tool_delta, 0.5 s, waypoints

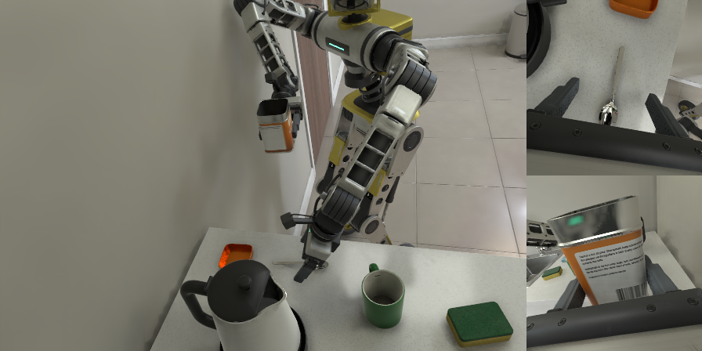R -71 550 791, -15 9 -98, -99 0 15, 73. L -51 737 539, -46 88 10, 22 0 98, 98. Camera 768, -13 65 75, 98 19 0

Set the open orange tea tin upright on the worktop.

R500500500500500500490 L541627370490532515500
